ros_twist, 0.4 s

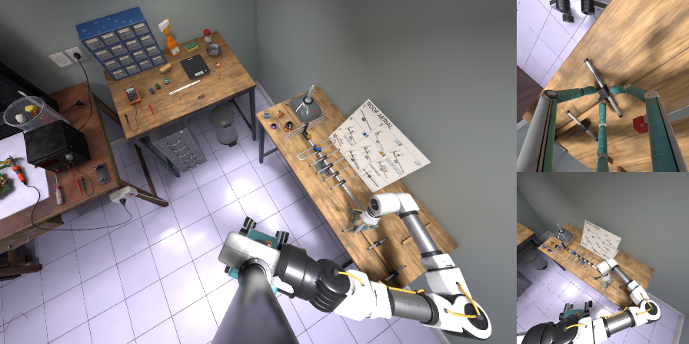R 329 -436 27, -19 -16 -97, 91 -39 -11, 34, tips 0 -23 200, 20 12 200, -20 11 200. Base. Camera 67 13 1034, 34 14 -93, 36 -93 0

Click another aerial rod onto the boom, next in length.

twist: {linear: {x: 0.000, y: -0.002, z: 0.062}, angular: {x: 0.00, y: 0.00, z: 0.00}}
gripper: {position: 0.034}
thumb: {thumb_x: 0.000, thumb_y: 0.000, thumb_z: 0.000}
index: {index_x: 0.000, index_y: 0.000, index_z: 0.000}
middle: {middle_x: -0.005, middle_y: -0.006, middle_z: -0.005}
cmd_vel: {linear: {x: 0.000, y: 0.000}, angular: {z: 0.000}}
